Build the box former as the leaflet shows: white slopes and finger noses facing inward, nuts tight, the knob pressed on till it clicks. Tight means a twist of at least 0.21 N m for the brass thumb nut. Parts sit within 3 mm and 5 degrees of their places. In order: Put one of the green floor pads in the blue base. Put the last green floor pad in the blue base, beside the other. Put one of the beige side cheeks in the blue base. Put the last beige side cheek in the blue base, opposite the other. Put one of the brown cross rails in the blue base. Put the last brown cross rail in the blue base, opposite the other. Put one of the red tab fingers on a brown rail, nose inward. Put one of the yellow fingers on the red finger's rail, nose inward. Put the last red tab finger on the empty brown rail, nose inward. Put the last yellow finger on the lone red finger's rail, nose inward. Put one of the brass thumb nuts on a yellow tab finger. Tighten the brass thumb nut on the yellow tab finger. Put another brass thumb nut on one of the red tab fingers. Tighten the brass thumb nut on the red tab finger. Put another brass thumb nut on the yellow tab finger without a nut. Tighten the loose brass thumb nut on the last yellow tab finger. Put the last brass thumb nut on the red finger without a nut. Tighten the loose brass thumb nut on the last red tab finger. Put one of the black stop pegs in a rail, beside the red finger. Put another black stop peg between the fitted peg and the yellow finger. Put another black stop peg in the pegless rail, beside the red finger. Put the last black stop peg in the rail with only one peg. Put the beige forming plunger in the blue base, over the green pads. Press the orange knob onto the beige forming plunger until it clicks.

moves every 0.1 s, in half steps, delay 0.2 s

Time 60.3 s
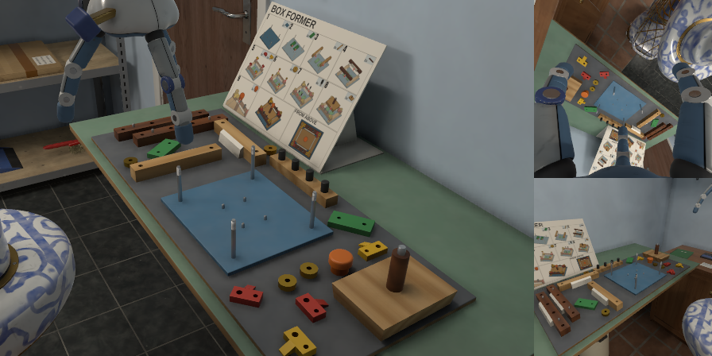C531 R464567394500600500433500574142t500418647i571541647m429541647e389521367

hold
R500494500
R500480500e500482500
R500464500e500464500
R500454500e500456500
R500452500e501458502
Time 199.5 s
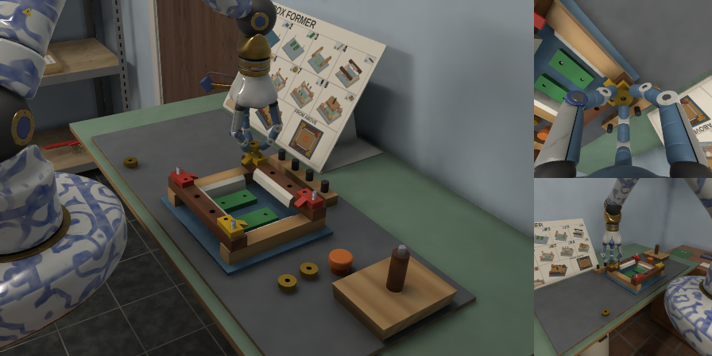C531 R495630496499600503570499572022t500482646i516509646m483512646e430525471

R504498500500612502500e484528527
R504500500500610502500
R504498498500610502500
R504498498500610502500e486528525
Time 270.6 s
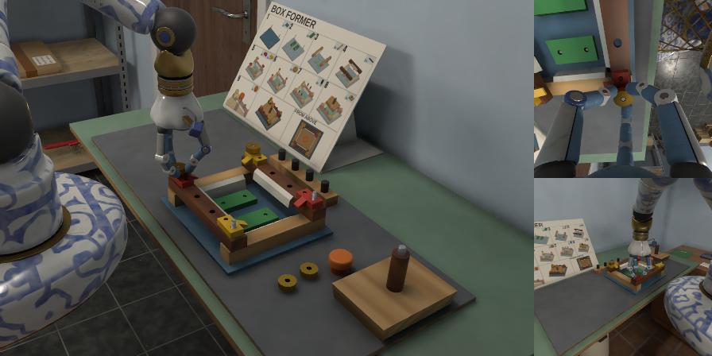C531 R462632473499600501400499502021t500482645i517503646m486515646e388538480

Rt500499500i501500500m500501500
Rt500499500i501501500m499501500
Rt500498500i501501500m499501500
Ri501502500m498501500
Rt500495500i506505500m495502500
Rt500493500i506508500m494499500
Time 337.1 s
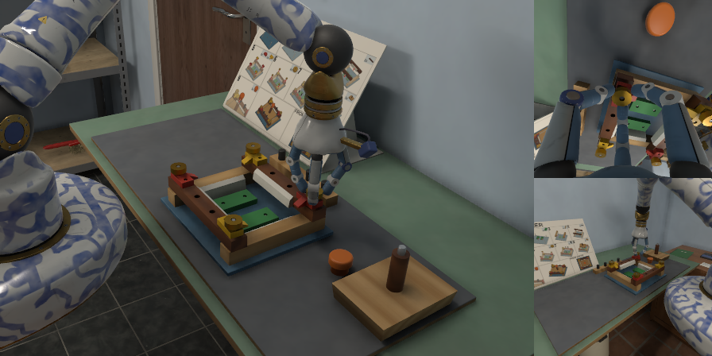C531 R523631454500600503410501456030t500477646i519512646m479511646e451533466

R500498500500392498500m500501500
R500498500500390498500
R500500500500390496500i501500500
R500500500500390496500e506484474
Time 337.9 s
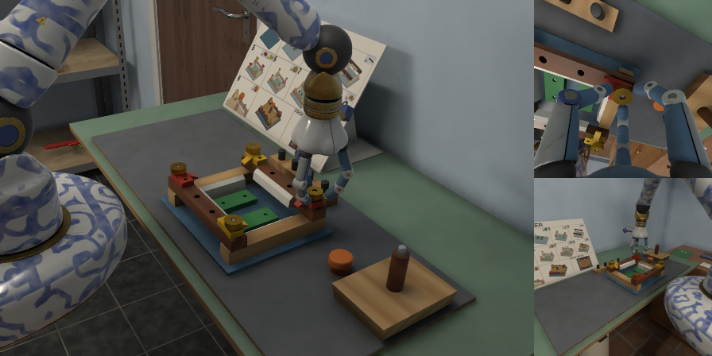C531 R523631454500600503551503414034t500475646i522513647m478512647e454524453

R500498502500392496500
R500500500500392498500
R500500500500392498500
R500500500500390498500
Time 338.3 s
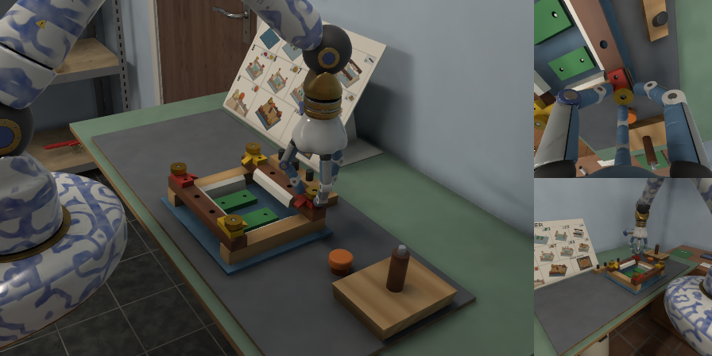C531 R523631454500600503598500479034t500475646i522513647m478512647e456521446

R500498500500392498500e506496478
R500498500500392496500
R500500500500392496500
R500500500498392498500
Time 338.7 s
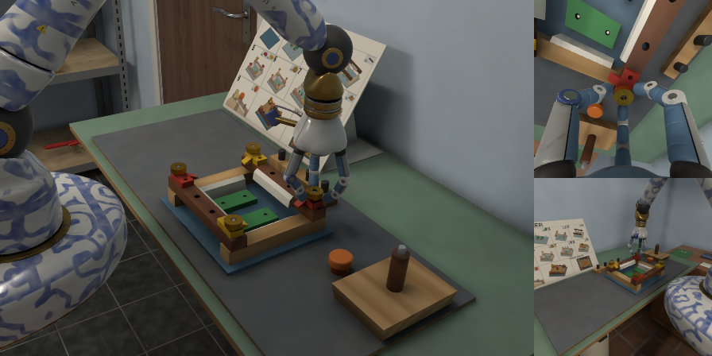C531 R523631454500600504576498565034t500475646i522513647m478512647e458520438

R500500500498392498500
R500500500500392496500
R500500500500390496500
R500498500500390498500
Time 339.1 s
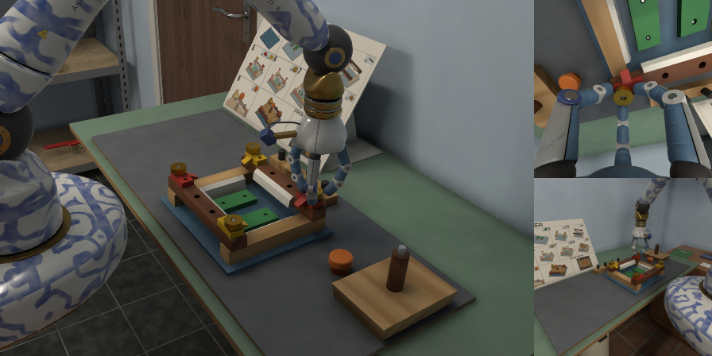C531 R523631454500600503504497600034t500475646i522513647m478512647e461519432

R500498502498390498500
R500500500500392496500
R500500500500392496500
R500500500500392498500
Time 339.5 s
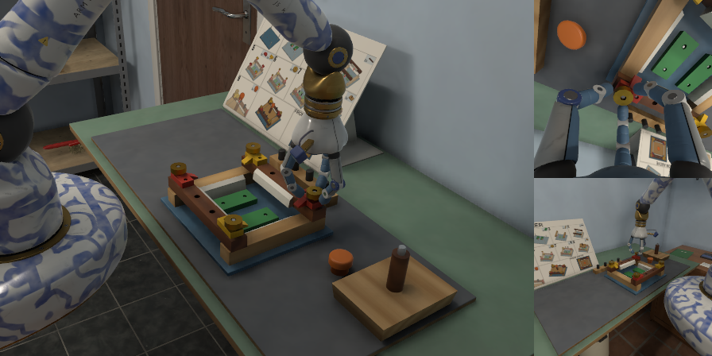C531 R523631454500600503429498571034t500475646i522513647m478512647e463519426

R500500500500394498500e508502479
R500500500500404498500
R498500502500420498500e511506469
R500500500500452498500
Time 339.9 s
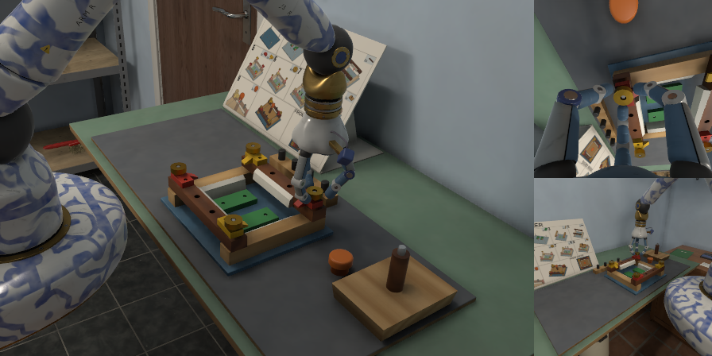C531 R523631454499600504400499507034t500475646i522513647m478512647e464520422

R500500498500484498500
hold
R500500502500500500500
Rt500501501i498498500m502499500
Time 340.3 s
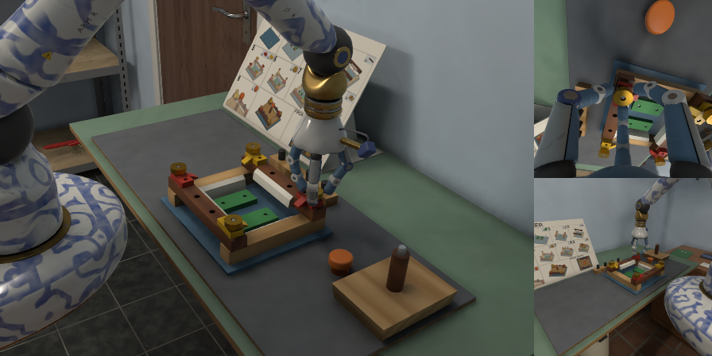C531 R523631454500600503405501469034t500475646i522513647m478512647e466521418

R500498498500502500500t500504501i496497500m504498500e503502492
Ri496497500m504498500e503502488
R500498498500502500500t500505500i495498500m504498500
R500500500500508500500t500506500i495498500m504498500e505502492
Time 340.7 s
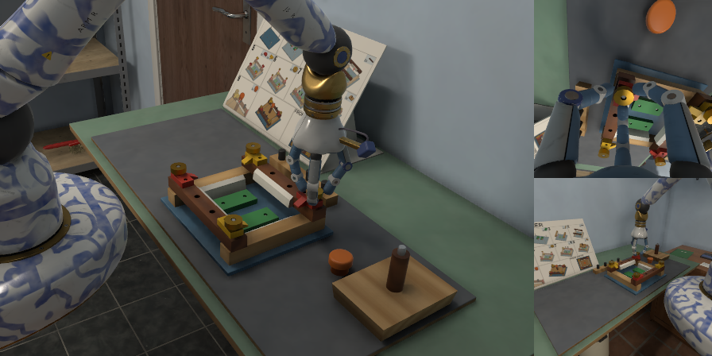C531 R523631454500600503405501469031t500476647i521512647m479512647e466521417

R500500500500536502500t500501500i498499500m501500500e500500502
R500500500502568502500t500507497i492495496m508495496
R500500502500590502500t500512494i485492492m515490492
R500500500500602502500t500517491i478490487m521486487
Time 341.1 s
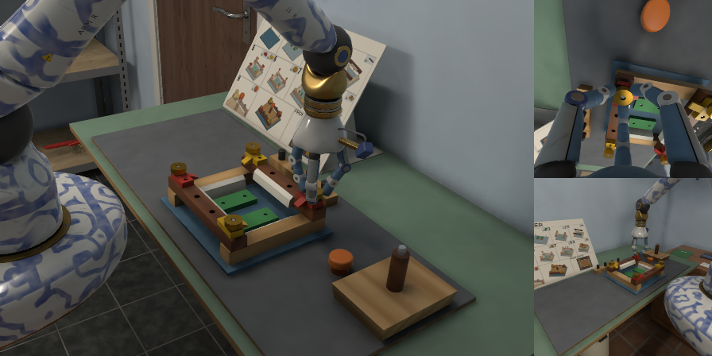C531 R523631453500600503402500481025t500480648i518510647m482511647e466521416

R500498500500608502500m520486488
R500498500502608504500m519486488
R502498500502608504500t500515493i479492488
R502498500500608502500t500514493
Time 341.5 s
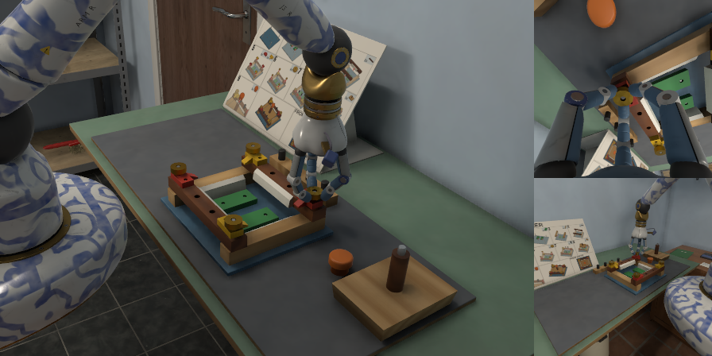C531 R523631453500600503415498552022t500482646i517508646m483511646e464520422

R502498500500608502500
R502498500500608502500
R502498500500608504500i478493488m519485488
R502498500500608504500
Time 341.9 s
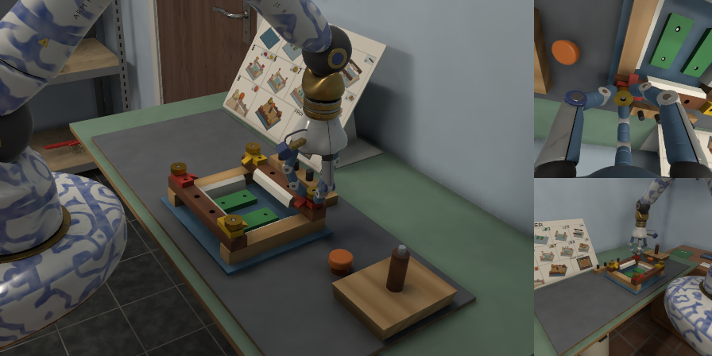C531 R523631454500600504489496599022t500482646i517508646m483511646e462519429

R502498498500610502500
R502498498500608502500
R502498498502608502500
R502498496502608502500
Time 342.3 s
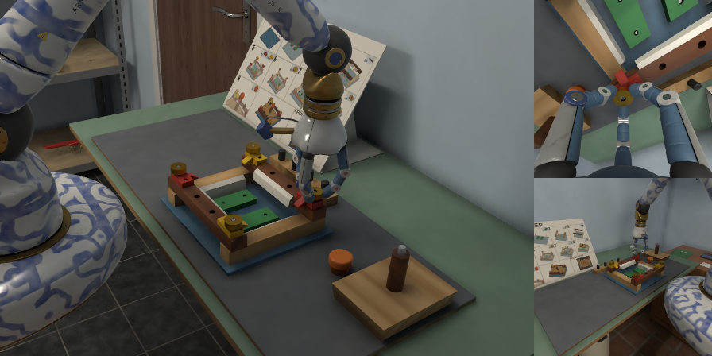C531 R523631454500600503557498582022t500482646i517509646m483511646e460519433

R502498496500610504500
R502498496500610504500i477494488
R502498496500610502500
R501498494500608502500e489508533
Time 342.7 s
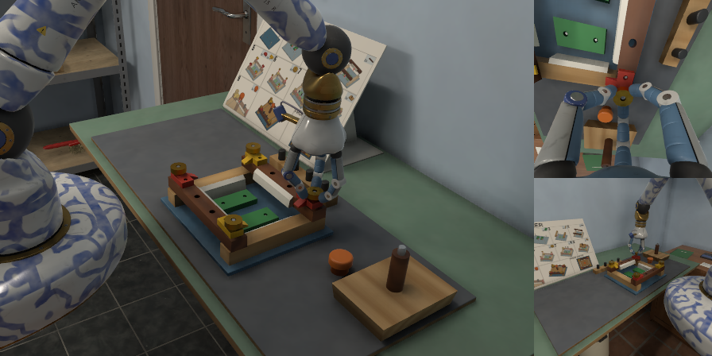C531 R523631454500600503599500515022t500481646i517508646m483510646e459520439

R501498494500608502500
R501498494500608504500
R499498494500608504500
R499498494500610502500
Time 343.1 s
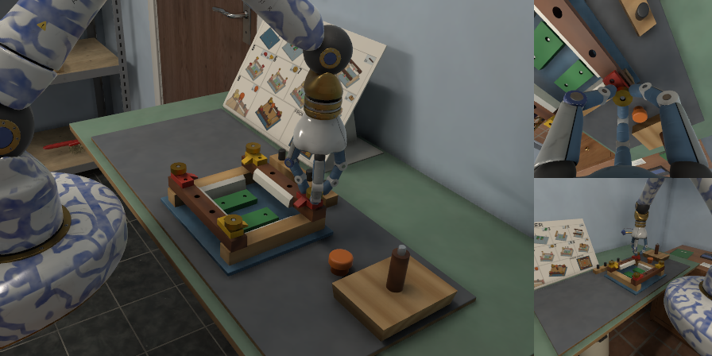C531 R523631454500600503571502430022t500481646i516509646m483510646e456522448

R499498494500608502500
R499498494500608502500
R496498496500608502500
R496498496500608504500
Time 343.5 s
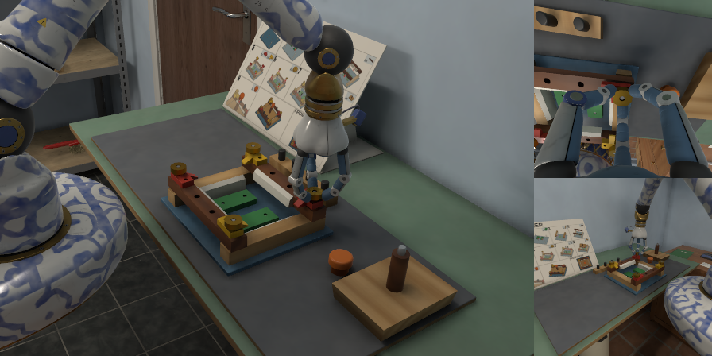C531 R524631454500600504507504400022t500481646i516509646m482509646e455524452

R498498496500608504500
R498498498500608504500i480495489m520489488
R496498498500608502500e488528543
R498498498500606502500
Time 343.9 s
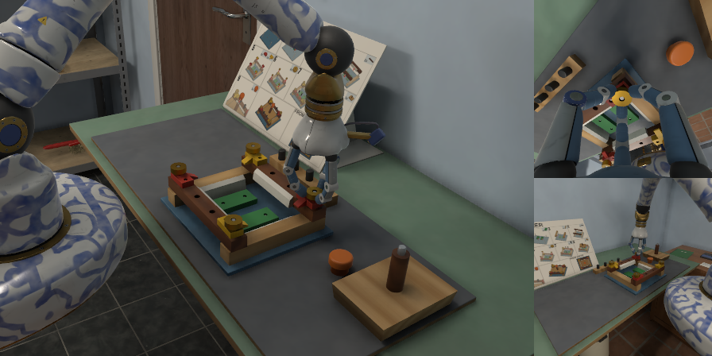C531 R524632454500600504425502434022t500481646i515509646m481509647e453529460

R498496500500598502500
R498496500500580504500
R500498500500548502500i482492490m522489488
hold
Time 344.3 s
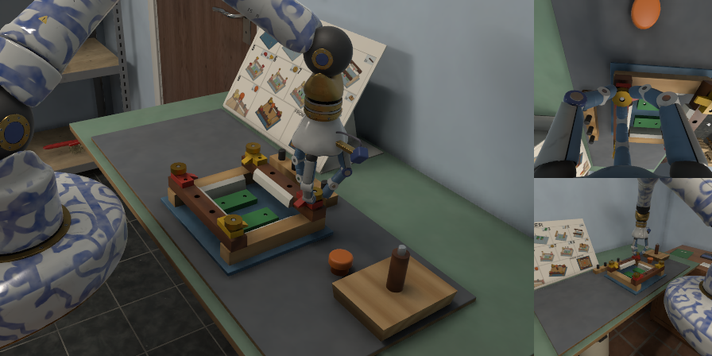C531 R523632454500600504400500495022t500481646i514510646m481509647e451533466

hold
hold
Rt500507497i490496495m512494495
R500496500500492500500t500499500i499500500m501500500
R500496500500464500500i501500500m499500500
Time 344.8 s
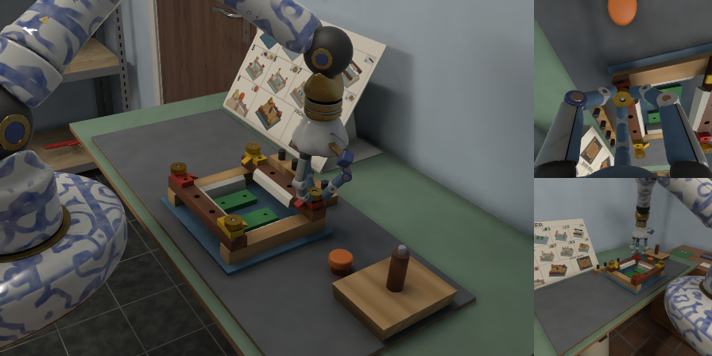C531 R523632454500600504401499516022t500482646i515510646m481510647e451535468

R500498500498432498500t500499500i501500500m499501500
R498500500500408498500t500498499i502501499m499501499e502482482
R498500500500396498500t500498499m499502499
R500500498500392496500t500497500i503502500m498502500
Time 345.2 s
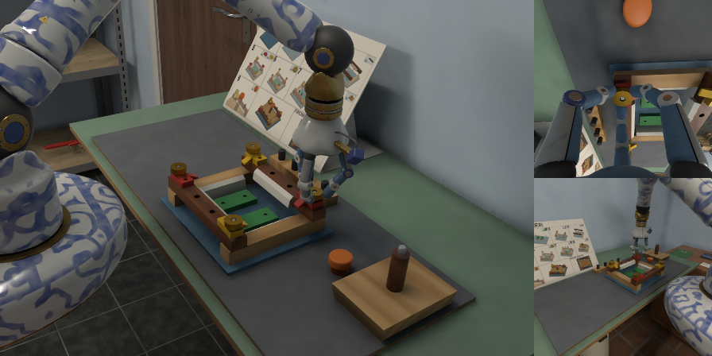C531 R523631454500600503402500481027t500479647i516511646m478510647e452532465

R500498500500392496500t500498500
R498498500500390498500m499500500
R500500500500390498500
R500500500500390496500i502500500m501500500
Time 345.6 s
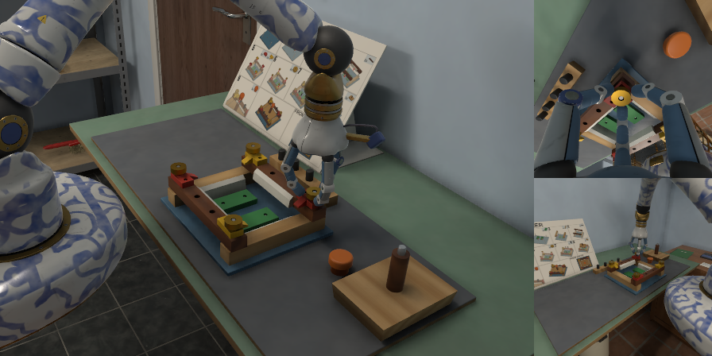C531 R523631454500600503438503422032t500476646i519513646m477512647e453528460

R500498500500390496500
R500498500500392498500
R500500500500390498500
R500500500500390496500t500499501e506490474
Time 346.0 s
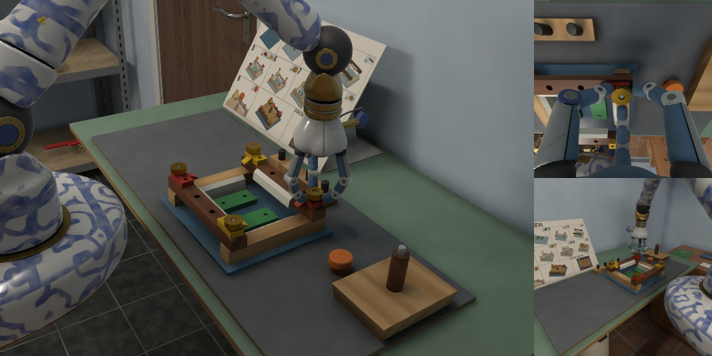C531 R523631454500600503516503401033t500476646i520513646m477512647e455524453

R500498500500392496500i501500501
R500498500500390498500
R500500500500390498500i501500500m500501500
R500500500500390498500
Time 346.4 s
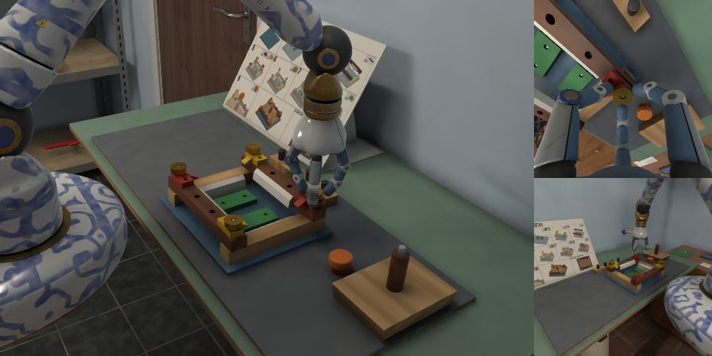C531 R523631454500600503588501453034t500475647i521513647m478512647e457521445

R500500500500392498500
R502498500500390496500
R500500500500392496500
R498500500500392498500
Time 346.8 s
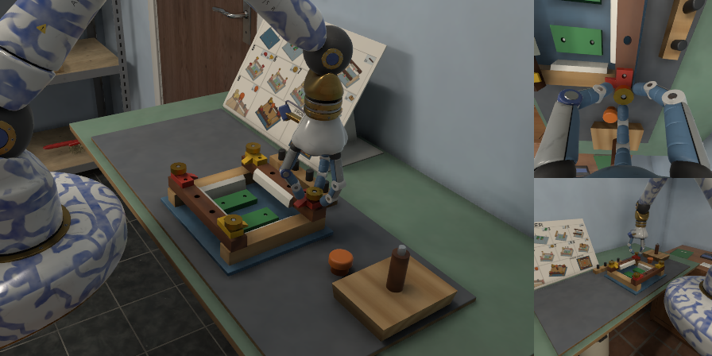C531 R523631454500600503597500524035t500475647i522513646m478513647e459520440

R500500500498392498500
R502498500498390496500
R500498502500390496500
R500500500500392498500
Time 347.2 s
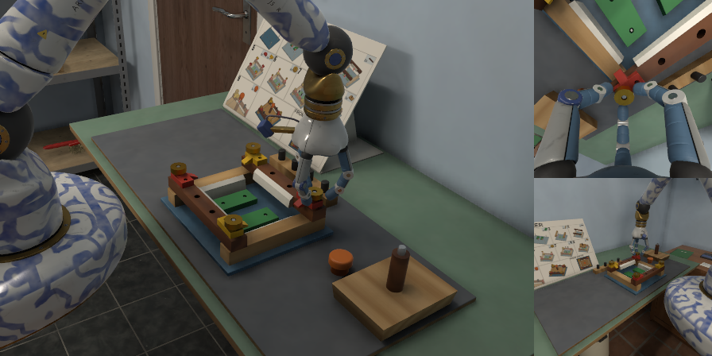C531 R523631453500600503549497587035t500475647i522513646m478513647e461519433

R500500500500392498500e508502479
R500500500500390498500
R498500502500390496500
R500500500500390496500
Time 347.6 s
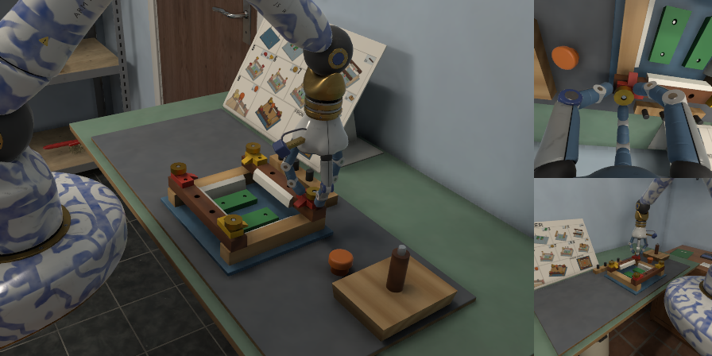C531 R523631454500600504459497591035t500475647i522513646m478513647e463519426

R500500500498390496500
R500500500498392496500
R500500500500394498500
R500500500500402498500
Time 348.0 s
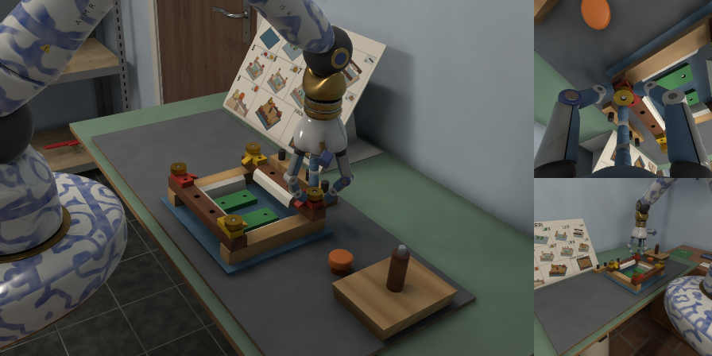C531 R523631454500600503409499541035t500475647i522513646m478513647e464520422

R500500500500418498500e513508469
R498500500500452498500
R500500500
R500500502500498500500
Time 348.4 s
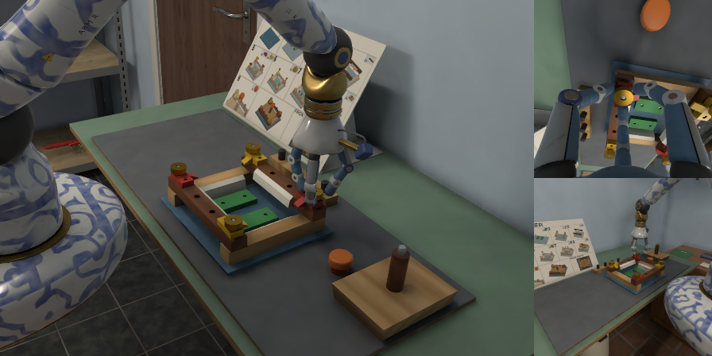C531 R523631454500600503405501470035t500475647i522513646m478513647e467521415

hold
Rt500504500i498499501m503498500
R500498498t500506500i496498501m505497500e503502492
R500498500500502500500t500506500i496498500e503504488
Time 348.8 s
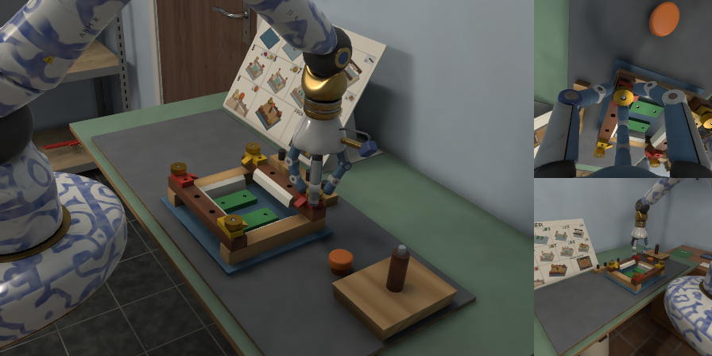C531 R523631454500600503407501463035t500475647i522513646m478513647e467522415

R500498500500504500500t500506500i495497500m505497500e503504488
R500498500500508500500i497498499m501499499e503502492
R500500500500536502500t500506497i491495496m509495496
R500500498500568502500t500512494i484491491m516490491
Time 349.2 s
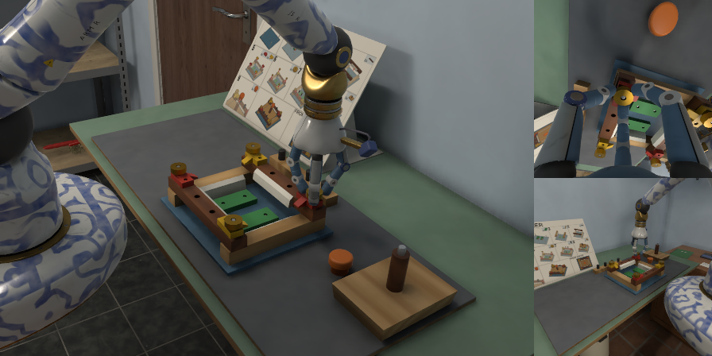C531 R523631454500600503406501466026t500481648i519511648m481511648e468522412

R500500500500590502500t500515492i480489489m520488489
R500498498502602502500t500516492i479488488m521487488
R500498498502608502500m520487488
R498498498500610504500i479489488
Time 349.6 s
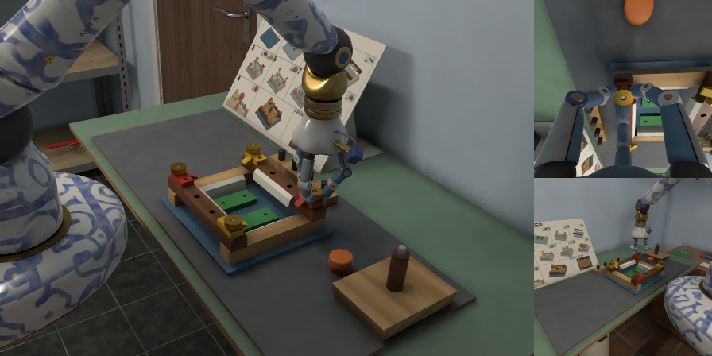C531 R523631454500600503400499509023t500482647i518510646m483511647e467521416

R498498500500610504500
R500498500500608504500
R500498500500608502500
R500498500500608502500
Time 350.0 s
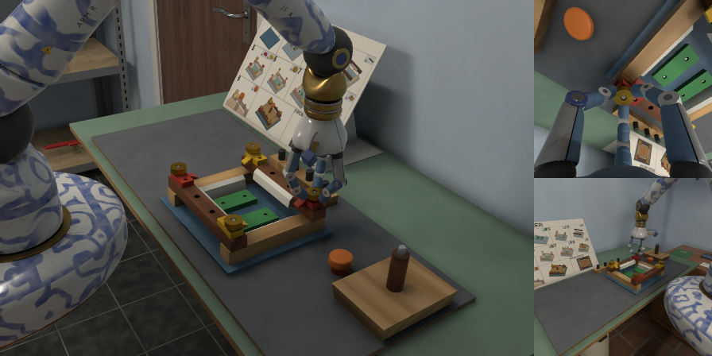C531 R523631454500600503439497579023t500482646i517510646m483511647e465520422

R500498500502608502500
R500498500502608504500
R500498500502608504500
R500498500500610504500
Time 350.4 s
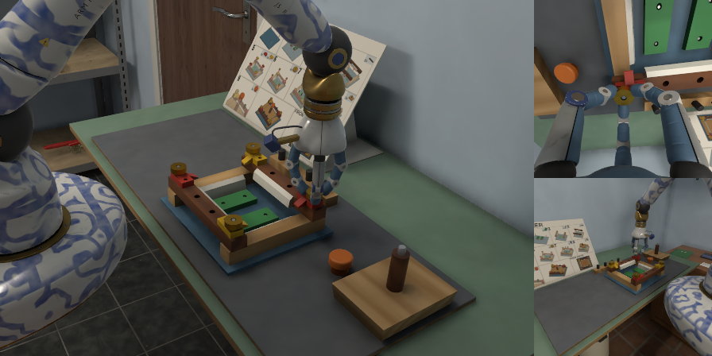C531 R523632454500600503516497599023t500482646i518510646m483511646e462519428

R500498500500608502500m519486488
R500498500500610502500
R500498498502610502500
R502498498502608502500
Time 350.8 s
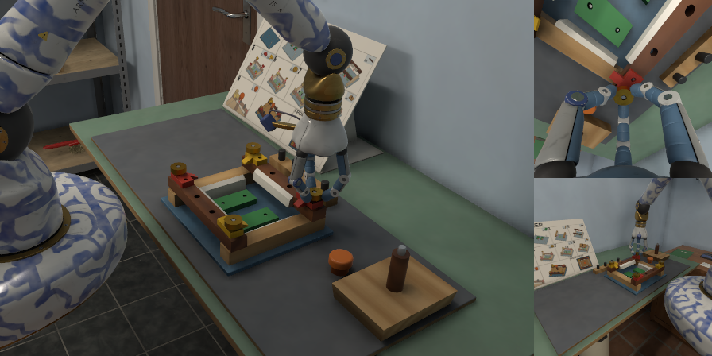C531 R523632454500600503588499547023t500482646i518510646m483510646e460519435

R502498498500608504500
R500498498500608504500t500516492i479490488m518487489
R500498498500608502500
R500498498500608502500
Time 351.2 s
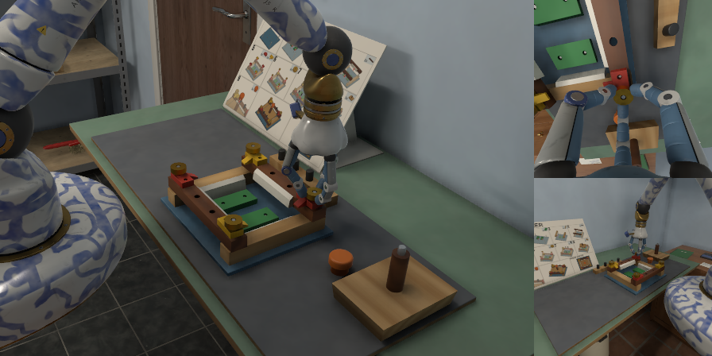C531 R523632454499600503597501478023t500481647i518509646m483510646e459520440

R502498498500610502500
R500498498500610502500
R500498496500610502500
R500498496500610502500
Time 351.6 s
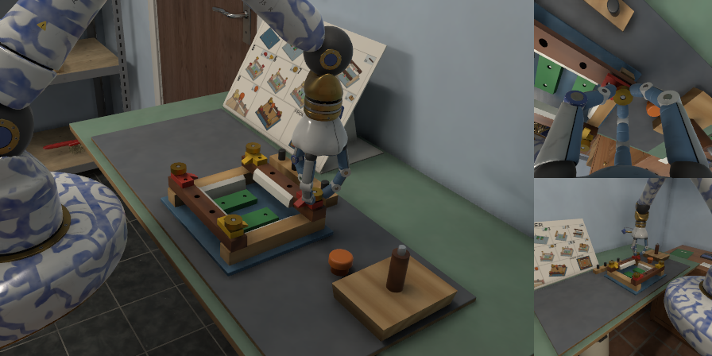C531 R523632454499600503551503414023t500481647i517509646m483509646e457522446

R500498496500610502500i481491489
R500498498500608502500e489518537
R500498496500608504500
R500498496500610504500
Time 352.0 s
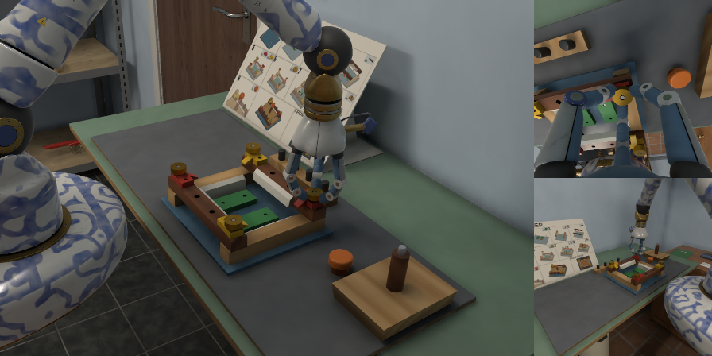C531 R523632454500600504461503408023t500480647i516510646m482509646e454525454

R500498496500610502500e488524541
R500498496498608502500
R500498496498598504500
R501498494500582504500
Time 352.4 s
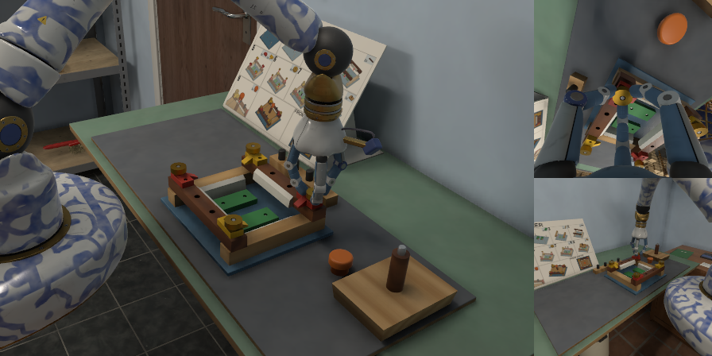C531 R523632454500600504410502456023t500481647i516510646m482509646e453529460

R499498494500548502500
R499498494500518500500
Rt500516492i478494490m517486489
hold
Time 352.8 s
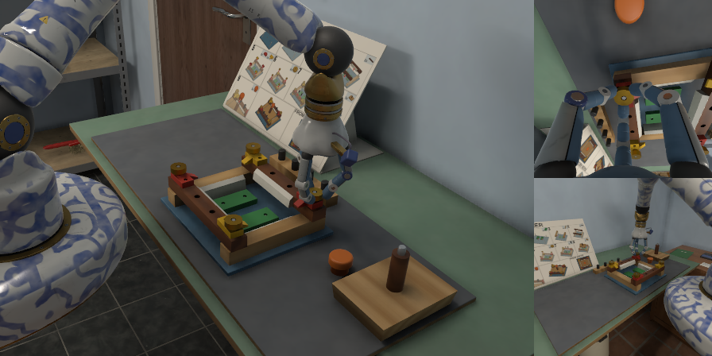C531 R523632454500600504401500512022t500482646i518508646m484510646e452533465

Rt500512494i483494492m513489492
R497498494498496502500t500504499i494498498m505496498
R497498494498492502500t500499500i501500500m500501500
R497498494500488500500t500499500m499501500
R498500496500488500500t500498499i502501499m499501499
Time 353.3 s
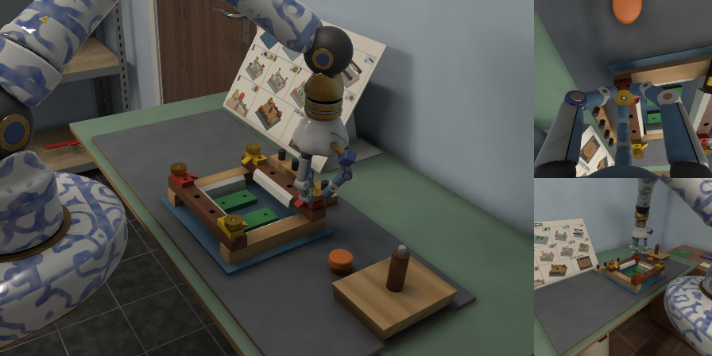C531 R524632454500600503401500512024t500481647i519508647m483511647e452533465

R498500498500488500500t500498499i503501499
R498500498500484500500t500494500i505503500m498502499
R498500498500460500500t500494500i504504500m496503499
R498500500500434500500i503504501m496503500
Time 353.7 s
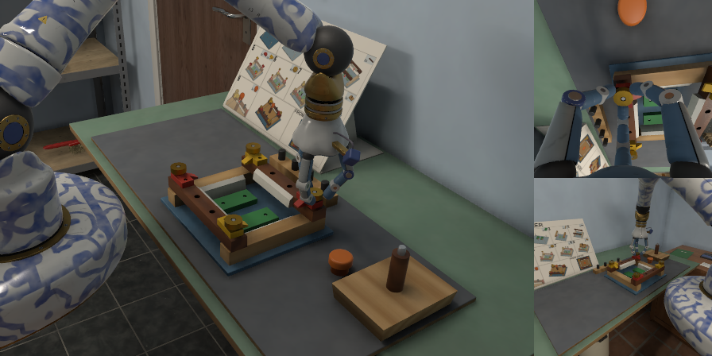C531 R523631454500600504400500503030t500478646i521509646m479512647e452532464

R500500500500414498500t500497500m497501500
R500500500500400496500m499500500
R500500500500396496500i500501500m500499500
R500500500500396498500
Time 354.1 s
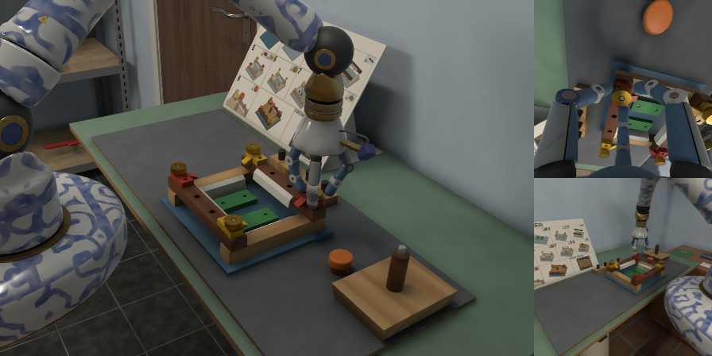C531 R523632454500600504412501452040t500472646i524513647m475515646e453528459

R500498500498396498500
R500498500500398496500
R500500500500408496500
R500500500500422498500
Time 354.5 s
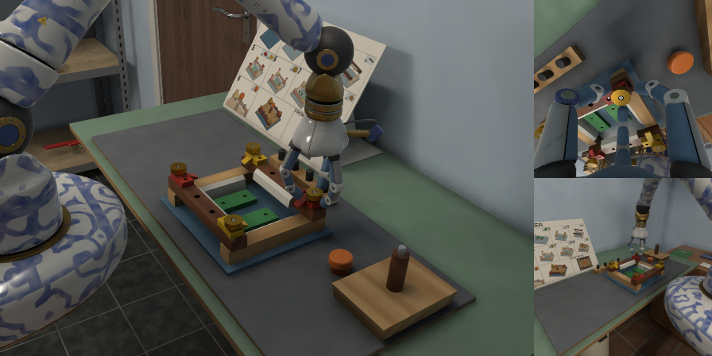C531 R523632454499600503463503407040t500472646i524514647m475514646e455525454

R500498502500454500500
hold
hold
hold
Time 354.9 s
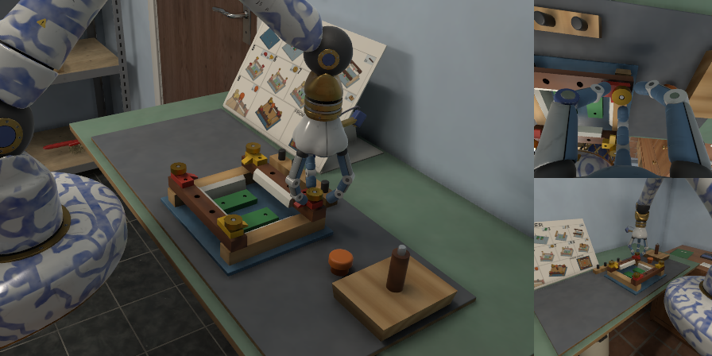C531 R523632454500600503518503402040t500472646i524514647m476514646e456523450

Rt500504500i496498500m504498500
R498500502500502500500
Rt500504500i496498500m504498500
R500500502500508500500t500504500i496498500m504498500e497504510
R500500500500534500500t500504500i496498500m504498500
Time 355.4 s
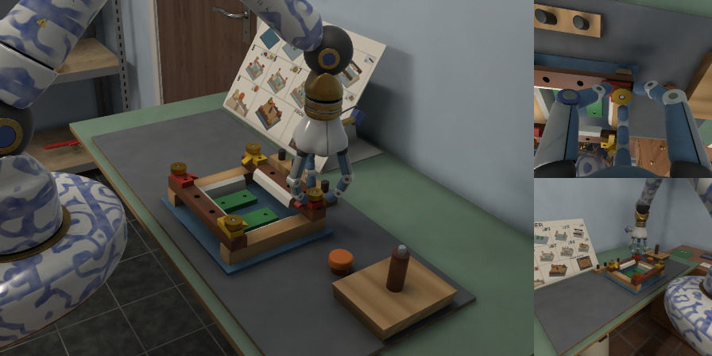C531 R523631454500600503518503402035t500475646i522512647m478513646e456523450

R500500502500562502500t500504500i496498500m504498500
R500500500500582502500t500504500i496498500m504497500
R500500500500592502500t500501500i498499500m501499500
R500500498500588502500t500506497i491496495m508495496
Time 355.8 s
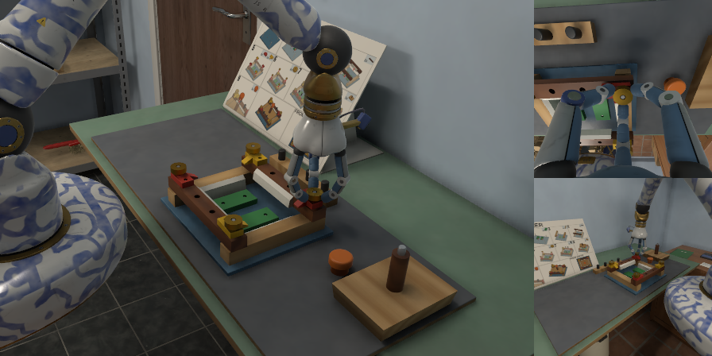C531 R523631454500600503493503400027t500479647i519510647m482511647e455524452

R500500498500574502500t500512494i482492490m515491491
R500500500500544500500t500516492i478490487m520487488
R500498500500516500500i480490489m517486489
Ri480491489m515484489
